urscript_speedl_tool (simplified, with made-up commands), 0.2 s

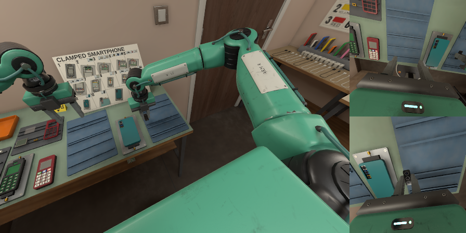R -145 489 436, 1 100 0, 90 -1 43, 18. L -379 356 313, 0 100 0, 90 0 43, 58. Base. Camera 550, 0 75 66, 100 0 0

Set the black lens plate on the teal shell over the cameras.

right: speedl(in_tool([0.057, -0.243, 0.003, 0.00, 0.00, 0.00]), a=5)
right: rq_move(227)
left: speedl(in_tool([0.000, 0.000, 0.000, 0.00, 0.00, 0.00]), a=5)
left: rq_move(120)
set_base([0.000, 0.000, 0.00])
